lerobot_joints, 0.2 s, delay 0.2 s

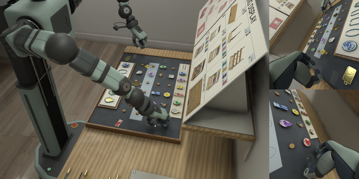R joints 112 28 24 85 6 -2 -52, 599 -219 30, -2 -2 -100, 90 43 -3, 21, tips 14 16 90, 14 63 91, 5 37 62, -9 34 55. L joints 139 67 23 135 31 22 -62, 409 247 83, 0 1 -100, -92 38 0, 7, tips 15 -25 91, 15 -54 92, 5 -36 63, -8 -34 55. Torso joints 763. Base. Camera 705 -895 805, -21 73 -65, 97 26 -3
{"right_j1.pos": 112.4, "right_j2.pos": 28.1, "right_j3.pos": 23.7, "right_j4.pos": 85.5, "right_j5.pos": 6.3, "right_j6.pos": -2.2, "right_j7.pos": -51.7, "right_grip.pos": 26, "right_thumb_x.pos": 13.7, "right_thumb_y.pos": 15.8, "right_thumb_z.pos": 90.4, "right_index_x.pos": 13.6, "right_index_y.pos": 62.6, "right_index_z.pos": 91.2, "right_middle_x.pos": 5.2, "right_middle_y.pos": 36.8, "right_middle_z.pos": 61.9, "right_ring_x.pos": -8.5, "right_ring_y.pos": 33.7, "right_ring_z.pos": 55.4, "left_j1.pos": 138.8, "left_j2.pos": 66.8, "left_j3.pos": 22.5, "left_j4.pos": 135.3, "left_j5.pos": 31.0, "left_j6.pos": 22.4, "left_j7.pos": -62.3, "left_grip.pos": 9, "left_thumb_x.pos": 14.7, "left_thumb_y.pos": -25.0, "left_thumb_z.pos": 90.6, "left_index_x.pos": 14.5, "left_index_y.pos": -54.0, "left_index_z.pos": 91.9, "left_middle_x.pos": 5.5, "left_middle_y.pos": -36.1, "left_middle_z.pos": 62.7, "left_ring_x.pos": -8.4, "left_ring_y.pos": -33.5, "left_ring_z.pos": 55.3, "t1.pos": 763.3, "forward.pos": 0.0, "left.pos": 0.0, "turn_left.pos": 0.0}

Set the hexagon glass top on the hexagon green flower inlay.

{"right_j1.pos": 110.1, "right_j2.pos": 27.8, "right_j3.pos": 23.6, "right_j4.pos": 84.2, "right_j5.pos": 5.0, "right_j6.pos": -1.4, "right_j7.pos": -52.1, "right_grip.pos": 26, "right_thumb_x.pos": 13.7, "right_thumb_y.pos": 15.8, "right_thumb_z.pos": 90.4, "right_index_x.pos": 13.2, "right_index_y.pos": 62.7, "right_index_z.pos": 91.2, "right_middle_x.pos": 5.2, "right_middle_y.pos": 36.8, "right_middle_z.pos": 62.0, "right_ring_x.pos": -8.5, "right_ring_y.pos": 33.7, "right_ring_z.pos": 55.5, "left_j1.pos": 138.8, "left_j2.pos": 66.7, "left_j3.pos": 22.5, "left_j4.pos": 135.3, "left_j5.pos": 31.0, "left_j6.pos": 22.4, "left_j7.pos": -62.2, "left_grip.pos": 10, "left_thumb_x.pos": 14.3, "left_thumb_y.pos": -24.5, "left_thumb_z.pos": 91.0, "left_index_x.pos": 14.4, "left_index_y.pos": -54.0, "left_index_z.pos": 91.9, "left_middle_x.pos": 5.5, "left_middle_y.pos": -36.2, "left_middle_z.pos": 62.8, "left_ring_x.pos": -8.4, "left_ring_y.pos": -33.5, "left_ring_z.pos": 55.4, "t1.pos": 763.3, "forward.pos": -0.1, "left.pos": 0.0, "turn_left.pos": 0.0}
